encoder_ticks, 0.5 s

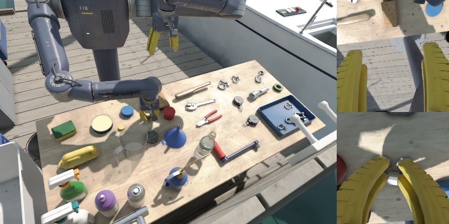R joints 75 -5 -90 83 -139 109 56, 504 178 913, -1 0 -100, -5 -100 0, 14. L joints 113 54 -79 132 -106 127 -133, 375 254 1241, 2 0 -100, 18 -98 0, 90. Camera 1052 39 1748, -54 24 -80, 25 96 12
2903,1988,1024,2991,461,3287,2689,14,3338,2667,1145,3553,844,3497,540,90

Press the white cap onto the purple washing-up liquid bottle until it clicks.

2903,1988,1023,2991,461,3285,2687,36,3338,2667,1145,3553,844,3497,540,90
